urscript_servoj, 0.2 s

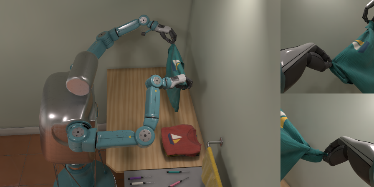R joints 96 9 -64 89 21 -79 58, 658 28 1151, 56 10 -82, 81 14 57, 2, tips 16 44 122, 22 60 125, 4 60 124. L joints 106 63 -68 66 116 -52 -33, 661 404 1186, 49 -29 -82, -71 41 -57, 0, tips 15 -43 123, 21 -56 125, 4 -52 123. Torso joints 246. Base. Camera 241 -1049 2220, 11 70 -71, 99 -14 2
servoj([1.6775, 0.1583, -1.1102, 1.5577, 0.3709, -1.3811, 1.0206]) # right
rq_move(251) # right
set_thumb([0.016, 0.044, 0.122]) # right
set_index([0.022, 0.060, 0.125]) # right
set_middle([0.004, 0.060, 0.124]) # right
servoj([1.8530, 1.0953, -1.1937, 1.1558, 2.0304, -0.9015, -0.5754]) # left
rq_move(255) # left
set_thumb([0.015, -0.043, 0.123]) # left
set_index([0.021, -0.056, 0.125]) # left
set_middle([0.004, -0.052, 0.123]) # left
set_torso([0.246])
set_base([0.000, 0.000, 0.0000])

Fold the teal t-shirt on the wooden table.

servoj([1.6955, 0.1384, -1.1229, 1.4419, 0.3816, -1.2906, 0.9970]) # right
rq_move(255) # right
set_thumb([0.017, 0.055, 0.116]) # right
set_index([0.020, 0.049, 0.121]) # right
set_middle([0.004, 0.056, 0.122]) # right
servoj([1.8801, 1.0022, -1.2181, 1.0008, 2.0558, -0.9175, -0.6514]) # left
set_thumb([0.017, -0.059, 0.116]) # left
set_index([0.020, -0.043, 0.120]) # left
set_middle([0.005, -0.049, 0.122]) # left
